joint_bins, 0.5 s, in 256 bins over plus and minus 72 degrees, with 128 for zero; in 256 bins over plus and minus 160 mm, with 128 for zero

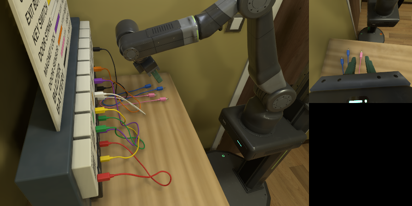R joints 9 41 67 -8 103 164, 501 -167 136, -52 -5 -85, -12 99 1, 28. Torso joints 475. Camera 746 486 643, -26 -69 -68, -96 29 7

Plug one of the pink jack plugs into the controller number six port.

129 135 137 129 113 132 64 128
